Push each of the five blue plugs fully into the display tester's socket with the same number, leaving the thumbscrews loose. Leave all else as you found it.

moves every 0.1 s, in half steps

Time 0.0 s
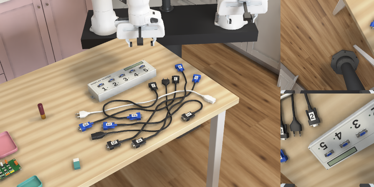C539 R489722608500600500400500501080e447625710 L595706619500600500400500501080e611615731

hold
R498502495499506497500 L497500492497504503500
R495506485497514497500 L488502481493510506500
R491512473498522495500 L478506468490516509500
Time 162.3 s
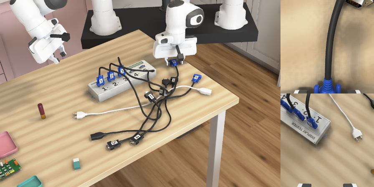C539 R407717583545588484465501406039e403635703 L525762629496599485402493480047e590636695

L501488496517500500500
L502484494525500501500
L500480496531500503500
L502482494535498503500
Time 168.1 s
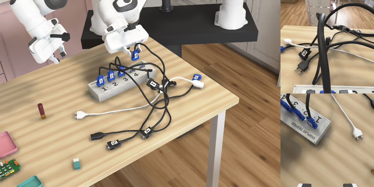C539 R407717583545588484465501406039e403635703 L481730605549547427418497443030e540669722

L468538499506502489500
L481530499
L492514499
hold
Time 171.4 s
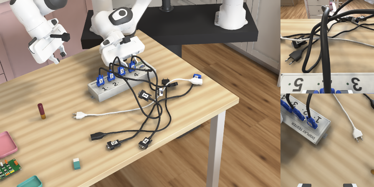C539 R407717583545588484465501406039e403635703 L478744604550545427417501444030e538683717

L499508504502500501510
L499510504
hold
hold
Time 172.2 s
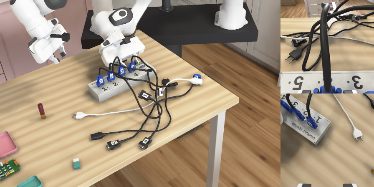C539 R407717583545588484465501406039e403635703 L478745605550547428417502444040e539684717

L501502498520500514500
L504500495525498518500
L503502497527498519500
L501498496525500518500
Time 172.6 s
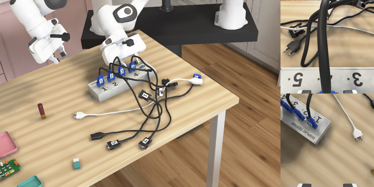C539 R407717583545588484465501406039e403635703 L478745604543566438417501444040e541677713

L501498498523500517500
L503498499515500512500
L501498498
L497502501502500501500
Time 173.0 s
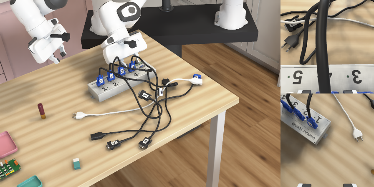C539 R407717583545588484465501406039e403635703 L478744604538574444417500444040e544673710

L500502500500498500460
L503500499
hold
hold
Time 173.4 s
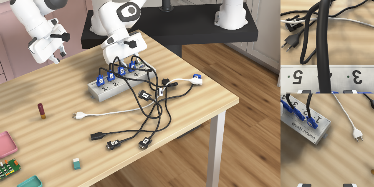C539 R407717583545588484465501406039e403635703 L478745604538574445418500443040e544674710

hold
hold
hold
L499504502493500495500
L499506504486500491500
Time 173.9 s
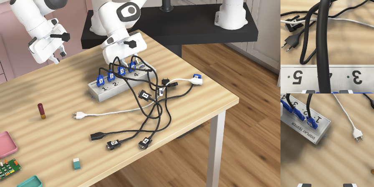C539 R407717583545588484465501406039e403635703 L478745604539574444418500443030e543674711

L500512506485502488500
L500518506491502490500
L503528508
L506536507505498498500
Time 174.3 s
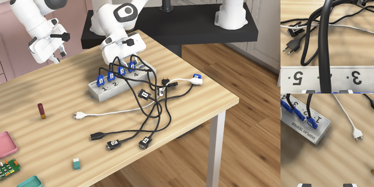C539 R407717583545588484465501406039e403635703 L478745604543565437417500444030e542676713

L506538507
L507534505507500498500
L504516501504500501500
L501500498501500503500
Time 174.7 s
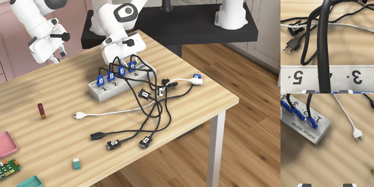C539 R407717583545588484465501406039e403635703 L478745605542567439417501444030e542676713

L500496500
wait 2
L500496500498500499510
L500496500498500499507
hold
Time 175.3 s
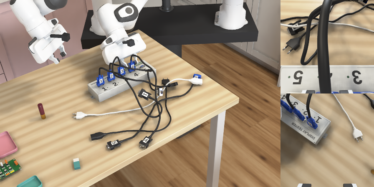C539 R407717583545588484465501406039e403635703 L478745605542567439418500443030e542676713

hold
hold
hold
L494498511
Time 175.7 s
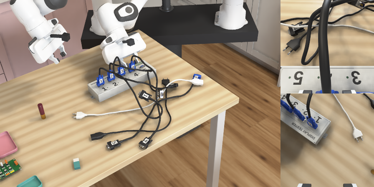C539 R407717583545588484465501406039e403635703 L478744604542567439417500444037e542675713

L483490528
L482476549503504497500
L499462564511510493500
L518458560518516492500
